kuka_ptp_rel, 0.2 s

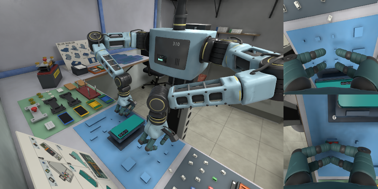R joints 94 37 -124 123 -105 62 -92, 341 -120 8, 0 0 -100, 100 0 0, 0, tips 19 -6 109, 19 6 109, -19 6 109, -19 -7 109. L joints 95 45 -112 109 -92 72 54, 435 167 66, -1 0 -100, 99 -17 -1, 19, tips 19 18 110, 19 -18 109, -19 -18 109, -19 18 109. Torso joints 712. Base. Camera 725 354 506, -64 -57 -52, -67 74 0

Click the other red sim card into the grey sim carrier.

R: PTP_REL {A1 -0.27, A2 0.03, A3 0.17, A4 0.29, A5 -0.57, A6 0.33, A7 3.31}
R: SET_thumb({thumb_x 0.0, thumb_y 2.9, thumb_z -1.0})
R: SET_index({index_x 0.0, index_y -3.5, index_z -3.0})
R: SET_middle({middle_x 0.0, middle_y -3.3, middle_z -2.8})
R: SET_ring({ring_x 0.0, ring_y 3.3, ring_z -2.8})
L: GRIP(19.0)
